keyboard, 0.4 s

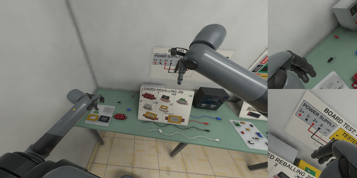R 242 267 414, 0 100 0, 29 0 96, 96, tips 17 -13 122, 29 106 123, 6 107 125, -18 107 121. L -258 536 432, 0 100 2, -23 2 -97, 57, tips 17 -10 124, 27 -84 125, 6 -84 124, -13 -40 66. Base. Camera 742, 0 66 75, 100 0 0

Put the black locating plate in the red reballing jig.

L> a2 f105 s4 q1 z7 thumb 0 4 -1 index 0 -2 0 middle 0 -3 0 ring 0 0 1
